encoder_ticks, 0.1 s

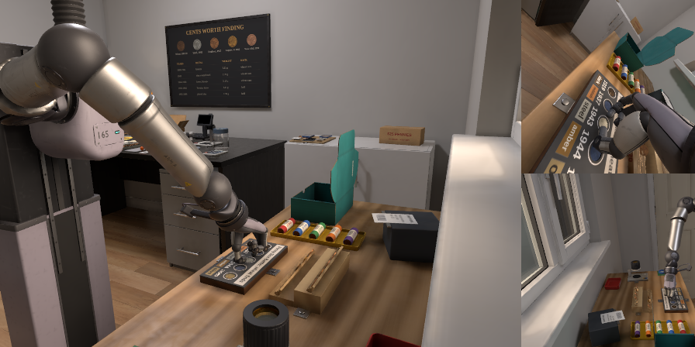R joints 107 25 33 99 -20 -4 -65, 477 -18 775, 3 -1 -100, 37 93 1, 10, tips 14 24 90, 15 55 92, 5 37 60, -9 34 53. Torso joints 749. Base. Camera 750 -662 1130, -35 91 -23, 94 35 -2
3260,2329,2422,3171,1822,1999,1307,10,14,24,90,15,55,92,5,37,60,-9,34,53,749,0,0,2048

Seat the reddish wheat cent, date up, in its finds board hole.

3286,2323,2408,3191,1821,2018,1309,10,14,23,90,15,55,92,5,37,62,-9,34,55,749,0,0,2048
